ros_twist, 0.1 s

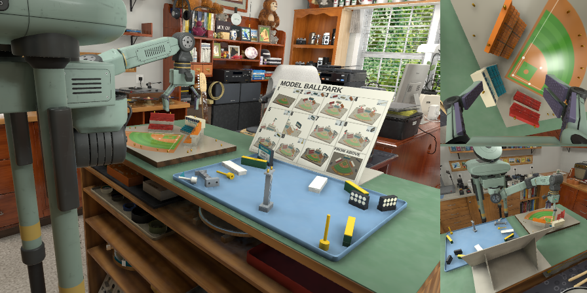R 691 311 136, 1 1 -100, -96 29 0, 110. Base. Camera -66 -699 349, 67 69 -27, 73 -68 5

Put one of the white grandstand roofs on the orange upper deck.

twist: {linear: {x: -0.003, y: -0.242, z: -0.017}, angular: {x: 0.00, y: 0.00, z: 0.88}}
gripper: {position: 0.110}
cmd_vel: {linear: {x: 0.000, y: 0.000}, angular: {z: 0.00}}
